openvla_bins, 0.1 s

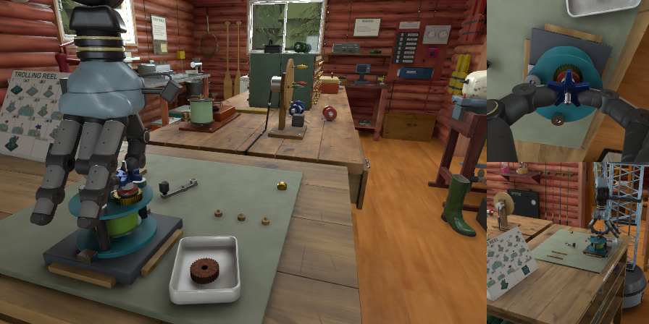R -188 28 449, -1 93 36, -13 36 -93, 23, tips 0 -25 159, 30 125 157, 0 22 161, -30 121 160. Camera 1223, 1 -93 -35

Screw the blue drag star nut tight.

128 128 128 128 128 128 12 128 129 127 128 125 130 128 126 126 128 127 129
